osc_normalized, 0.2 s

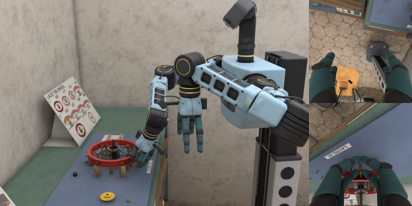R 475 38 72, 31 -26 -92, 64 77 0, 0, tips 19 -7 130, 19 7 130, -19 11 131, -19 -11 131. L 331 341 293, 0 0 -100, 0 -100 0, 112, tips 19 66 131, 19 -66 131, -19 -66 131, -19 66 131. Base. Camera 496 1219 683, -7 -95 -30, -100 8 -2

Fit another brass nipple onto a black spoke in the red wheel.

[0.017, -0.015, 0.009, 0.011, 0.008, 0.000, 1.00, 0.000, 0.000, 0.000, 0.000, 0.000, 0.000, 0.000, 0.000, 0.000, 0.000, 0.000, 0.000, 0.000, 0.000, 0.000, 0.000, 0.000, 0.000, -1.00, 0.000, 0.000, 0.000, 0.000, 0.000, 0.000, 0.000, 0.000, 0.000, 0.000, 0.000, 0.000, 0.000, 0.000, 0.000]
